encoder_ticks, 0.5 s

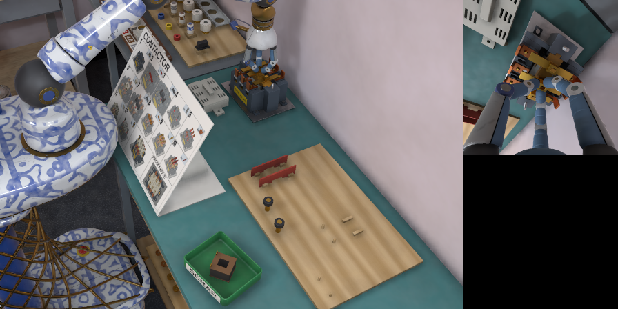R joints -7 56 -11 55 11 68 -6, 680 22 967, 3 1 -100, 100 4 3, 10, tips 0 -11 145, 12 6 146, -12 7 146. Torso joints 577. Base. Camera -56 -1099 2006, 35 59 -73, 88 -47 4
1968,2682,1919,2679,2170,2823,1983,10,0,-11,145,12,6,146,-12,7,146,577,0,0,2048

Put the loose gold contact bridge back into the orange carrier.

1967,2690,1920,2683,2171,2811,1983,0,0,-3,141,-4,1,138,3,3,138,577,0,0,2048
